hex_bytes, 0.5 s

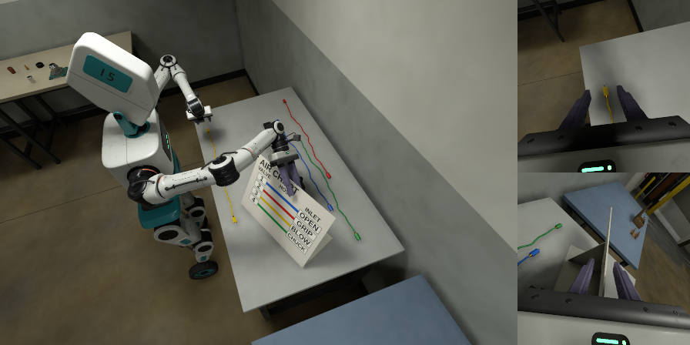R 70 863 529, 27 56 -78, -67 -48 -57, 44. L -410 983 1113, -13 84 53, 97 0 24, 60. Base. Camera 1102, -7 81 59, 100 9 0

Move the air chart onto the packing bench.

801801801800800800FF2800800800800800800885800800800
